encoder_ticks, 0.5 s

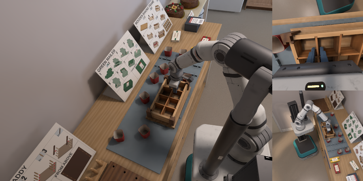R joints -49 26 115 0 39 -28, 370 353 77, 0 0 -100, -97 23 0, 15. Torso joints 512. Base. Camera -346 292 1033, 56 26 -79, 23 -96 -15
1494,2343,3360,2048,2491,1730,15,512,0,0,2048

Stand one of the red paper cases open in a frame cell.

1489,2331,3246,2048,2614,1806,55,512,0,0,2048
